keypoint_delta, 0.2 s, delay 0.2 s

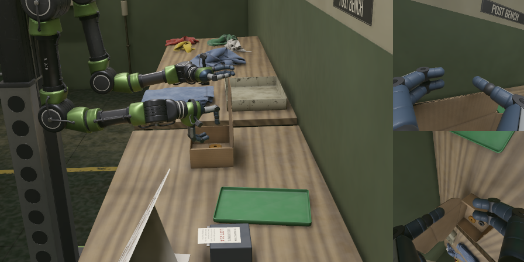R 29 618 1655, 62 71 35, -69 70 -18, 46, tips 0 -32 129, 12 31 131, -12 31 131. L 118 478 1901, 94 -9 -32, -33 0 -95, 46, tips 0 32 129, 12 -31 130, -12 -31 131. Base. Camera 819, -2 35 94, 100 5 0

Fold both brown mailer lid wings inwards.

R498499500497503499504497500t500500500i500500500m500500500 L466528500499502497501502505t500500500i500500500m500500500 B500500500
